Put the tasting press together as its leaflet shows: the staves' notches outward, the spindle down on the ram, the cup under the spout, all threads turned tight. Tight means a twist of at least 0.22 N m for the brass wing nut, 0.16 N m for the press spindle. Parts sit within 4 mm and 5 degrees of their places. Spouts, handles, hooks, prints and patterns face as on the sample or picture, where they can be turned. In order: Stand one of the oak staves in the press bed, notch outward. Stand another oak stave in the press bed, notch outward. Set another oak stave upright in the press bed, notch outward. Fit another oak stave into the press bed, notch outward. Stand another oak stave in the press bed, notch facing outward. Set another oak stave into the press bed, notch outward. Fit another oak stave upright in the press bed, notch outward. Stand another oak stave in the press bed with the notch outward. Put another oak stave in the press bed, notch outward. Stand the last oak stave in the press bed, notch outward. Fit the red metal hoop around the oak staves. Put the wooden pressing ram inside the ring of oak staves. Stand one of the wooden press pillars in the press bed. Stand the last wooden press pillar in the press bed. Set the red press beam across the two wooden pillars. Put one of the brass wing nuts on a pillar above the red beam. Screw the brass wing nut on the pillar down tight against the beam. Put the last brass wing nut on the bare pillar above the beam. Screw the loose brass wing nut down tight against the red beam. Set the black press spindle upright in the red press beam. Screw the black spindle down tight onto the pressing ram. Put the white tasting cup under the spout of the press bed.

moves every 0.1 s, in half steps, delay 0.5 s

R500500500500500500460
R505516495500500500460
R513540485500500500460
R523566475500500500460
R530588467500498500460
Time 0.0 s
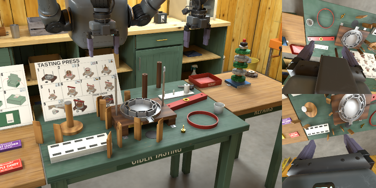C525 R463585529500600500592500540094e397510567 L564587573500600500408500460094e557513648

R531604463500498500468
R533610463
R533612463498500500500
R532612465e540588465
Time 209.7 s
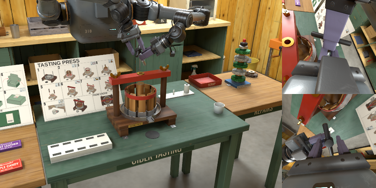C525 R498603598540590515409537521047e406523552 L499610599418557507498484599015e585571665

R500500500500500500467
hold
hold
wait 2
L500498500500500500519
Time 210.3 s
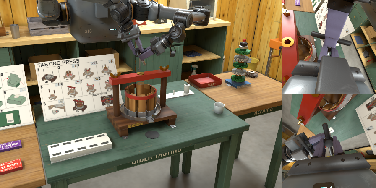C525 R498603598540590515409537521027e406523552 L499610599418557507498484599015e585571665

hold
hold
hold
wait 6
L520488498
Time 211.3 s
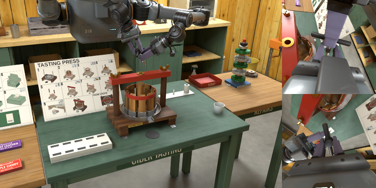C525 R498603598540590515409537521027e406523552 L499610599418557507498484599034e585571665

L542472495
L554466493493502495500
R499496496500502500500 L556466486483508487500
R501488477504518509500 L564470473464520473500
R503476456506534521500 L571474457449530459500e499452467
R508466437508550529500 L575476446445538452500e498430462
R507460425509564535500 L578476441446542448500e495424464
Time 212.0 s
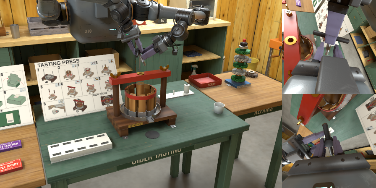C525 R498603598540590515409537521027e406523552 L504607598418557507498484599034e586569667

R505458417505568536500 L575480440450544445500e490422471
R506462419501568535500e550464547 L575482440456546444500e487424476
R507476425498564529500e554460556 L575486440462548443500e481424475
R506488431495558526500e553466559 L577490435465550440500e478422480
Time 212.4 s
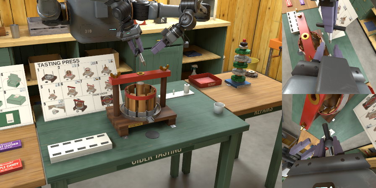C525 R498600591532594512411526538027e409519555 L520600591434575500514513598034e586558661

R502506453495542517500e541480543 L577500435471550439500e474424483
R501520475496524509500e526498519 L573512440475548438500e472430485
R498518490e513504503 L552524457481540447500e479458486
L531530473490530459500e491484486
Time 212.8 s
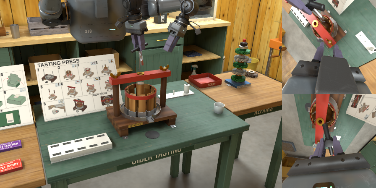C525 R499592576514599506433505574027e416514562 L534596580462592488550532581034e584546657

R500500500500500500500 L514524487495518476500
hold
L500502500
hold
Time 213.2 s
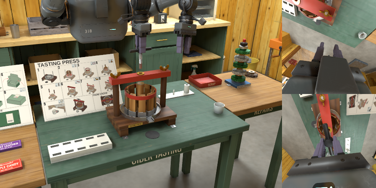C525 R500594565500600500461500592027e425510570 L552596565501596472588512545034e577528652

hold
R500508502
R500520502498500500500
R500526502
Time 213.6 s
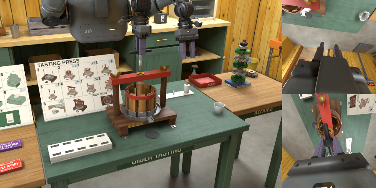C525 R500594565500600500461500592027e425510570 L555600563512594469594500535034e577528651

R500524500
R500524500
R500524500
R500524500
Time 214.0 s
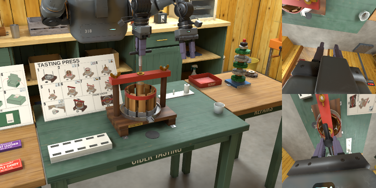C525 R500596565500600500461500592027e425511570 L555600563512594468594500535034e577528651

R500520500
R500512500
hold
hold
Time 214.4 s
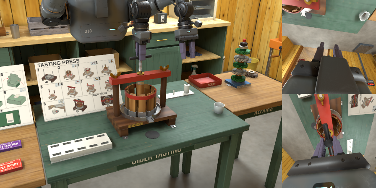C525 R500602566500600499461500592027e427513568 L555600563512594468594500535034e577528651

R498500502500500500540
R498500500500500500540
R498500500500500500540
R498500500500500500540
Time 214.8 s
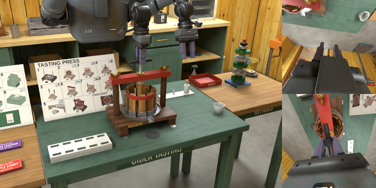C525 R500605565500600499461501592027e427516566 L555600563512594468594500535034e577528651

R498500500500500500540
R500500500500500500540
R500500500500500500534
hold
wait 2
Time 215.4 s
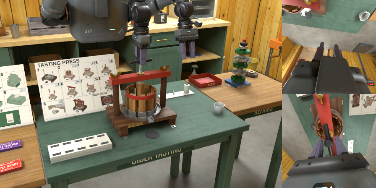C525 R500605565500600499461501592047e427516566 L555600563512594468594500535034e577528651

hold
hold
hold
R498500502
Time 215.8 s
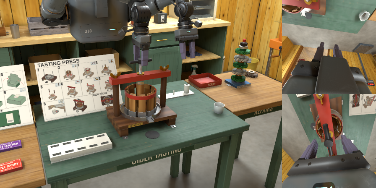C525 R500605565500600499461501592085e427516566 L555600563512594468594500535034e577528651

R492498520502500500500
R481498535
R457500521
R440502506e449488480
R444502528e458488486
R465502558e483492497
R505502566
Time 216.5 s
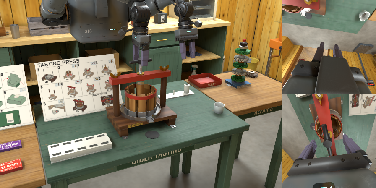C525 R499605567500600500461500592088e426516566 L555600563512594468594500535034e577528651

R541502553500500502500
R564500534
R570502512
R558502474
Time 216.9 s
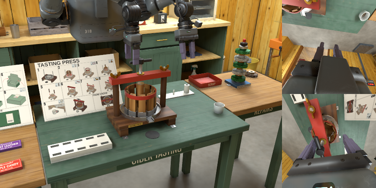C525 R489606572501600500461501592090e417514562 L555600562512594468594500535034e577528651

R537502441
R497500435
R459500447e456490474
R434502465e438484468
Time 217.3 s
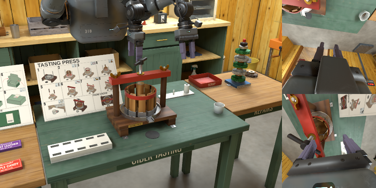C525 R495606583499600500461500592088e426514567 L555600563512594469594500535034e577528650

R428500486
R442500524
R465502558
R503502567
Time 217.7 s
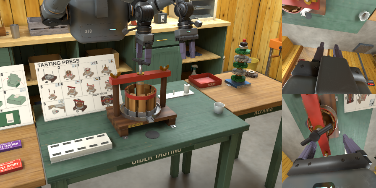C525 R503606575499600501461499592088e430517568 L555600563512594468594500535034e577528651

R540502553
R566502533e561504537
R572502514
R558502474
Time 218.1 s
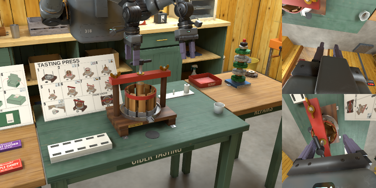C525 R489606572500600500461500592089e418514562 L555600563512594468594500535034e577528651

R535500442
R495500434
R459502447
R434502465
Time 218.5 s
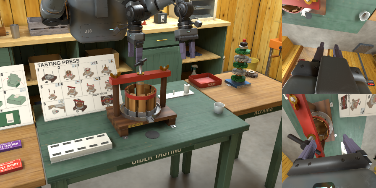C525 R495607583500600500461500592088e426515567 L555600563512594469594500535034e577528650

R428502486e435486471
R442502526e454486485
R465502558e481492496
R503502567e516498509
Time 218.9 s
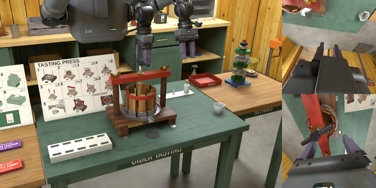C525 R503607574500600501461499592087e430516568 L555600563512594468594500535034e577528651

R541502553e548504523
R566502535e562508532
R573502516
R558500474
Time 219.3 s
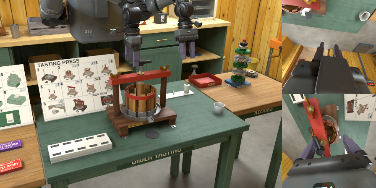C525 R488608574500600500461500592088e418514562 L555600562512594468594500535034e577528651

R535500442
R495500434
R459502447
R435502464e440488467
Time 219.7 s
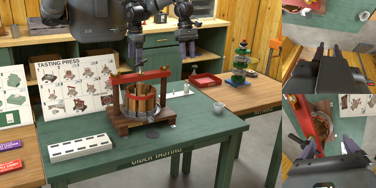C525 R495608583499600500461500592088e426515567 L555600563512594469594500535034e577528650

R428502486e437484472
R442500526
R465502560
R505502566
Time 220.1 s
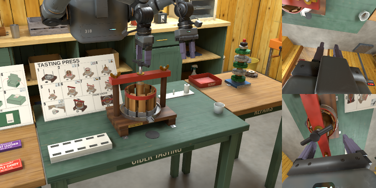C525 R502608574500600501461499592087e430517568 L555600563512594468594500535034e577528651

R541502553
R566500533
R570502514e559506537
R556502474
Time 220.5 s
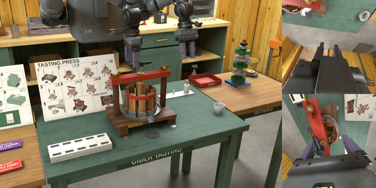C525 R489609572500600500461500592089e418514562 L555600562512594468594500535034e577528651

R535502442
R497500433
R459500447
R434502465
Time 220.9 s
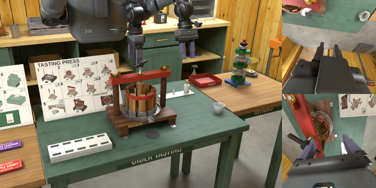C525 R495609583499600500461500592088e427515566 L555600563512594469594500535034e577528650

R428502486e437486470
R442502526e454486485
R465502558
R503502567
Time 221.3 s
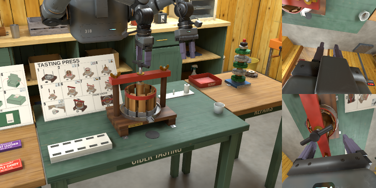C525 R501609573500600501461499592088e428517566 L555600563512594468594500535034e577528651

R541502553
R566502533
R573502516
R556502474e540506524
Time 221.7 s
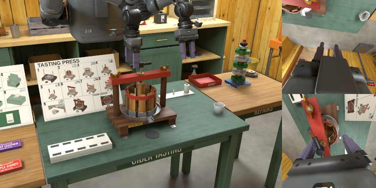C525 R489610572500600500461500592089e419515562 L555600563512594468594500535034e577528651

R535500440
R495500434
R464500444
R474502452
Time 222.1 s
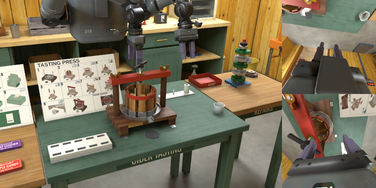C525 R497610584500600500461500592088e430516568 L555600563512594469594500535034e577528651

R501500455
R511500473
hold
hold
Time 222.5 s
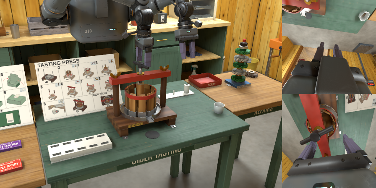C525 R503610574500600500461499592087e431517568 L555600563512594468594500535034e577528651

hold
hold
R500500500500500500460
R500500500500500500460
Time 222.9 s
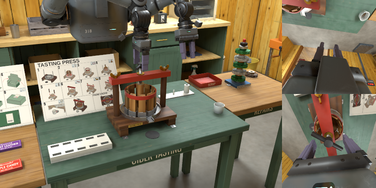C525 R500611565500600500461500592088e428517566 L555600563512594468594500535034e577528651

R500500500500500500460
hold
R500500500500500500460
R500500500500500500462
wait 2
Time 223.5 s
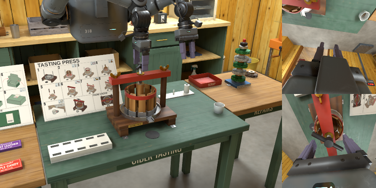C525 R500611565500600500461500592088e428517566 L555600563512594468594500535034e577528651

hold
hold
R500500500500504500500
R500500500500522500500
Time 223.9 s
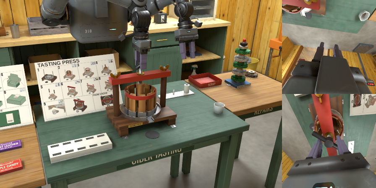C525 R500611565500600500461500592045e428517566 L555600563512594468594500535034e577528651

R500500500500542500500
R500500500500550500500e499508494
R500500500500552500500
R500500500500552500500
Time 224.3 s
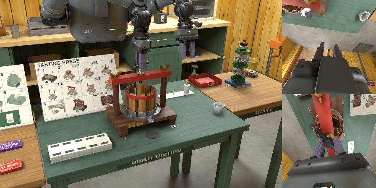C525 R500611565500600500461500592032e428517566 L555600563512594468594500535034e577528651

R500500500500550500500
R500500500500532500500
hold
hold
